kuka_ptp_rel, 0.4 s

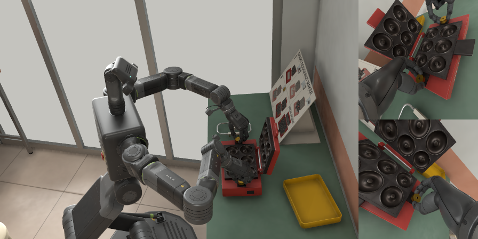R joints 103 70 -106 133 49 -79 88, 423 -287 84, -1 0 -100, 95 -31 -1, 20, tips 15 30 124, 23 65 125, 6 65 124, -9 41 59, -21 40 54. L joints 85 21 -81 88 78 -58 3, 519 -49 85, 0 0 -100, -45 89 0, 19, tips 15 -30 124, 24 -64 126, 6 -65 126, -10 -40 60, -21 -40 55. Torso joints 236. Base. Camera -35 -1360 1372, 17 76 -62, 94 -31 -12

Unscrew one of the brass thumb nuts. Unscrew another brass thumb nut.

R: PTP_REL {A1 -0.06, A2 8.17, A3 0.90, A4 -6.50, A5 19.46, A6 23.61, A7 -50.34}
R: GRIP(4.6)
R: SET_middle({middle_x 0.1, middle_y 0.7, middle_z 0.9})
R: SET_ring({ring_x -0.9, ring_y 1.2, ring_z -1.1})
R: SET_little({little_x -0.6, little_y 1.9, little_z -3.2})
L: PTP_REL {A1 0.39, A2 -4.05, A3 -1.85, A4 6.50, A5 -23.24, A6 -16.07, A7 47.01}
L: GRIP(4.5)
L: SET_ring({ring_x 0.1, ring_y -0.5, ring_z -1.4})
L: SET_little({little_x -0.6, little_y -1.0, little_z -2.5})
